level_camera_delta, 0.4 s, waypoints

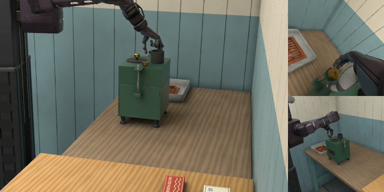R 46 411 1967, 0 100 0, 100 0 8, 40, tips 12 13 104, 20 66 105, 6 66 105, -8 34 52, -18 33 47. Base. Camera 683, 1 30 95, 100 -3 0

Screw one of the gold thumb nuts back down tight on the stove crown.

R503499499500500500501t500500500i500500500m500501500r500500502l500499502 B500500500
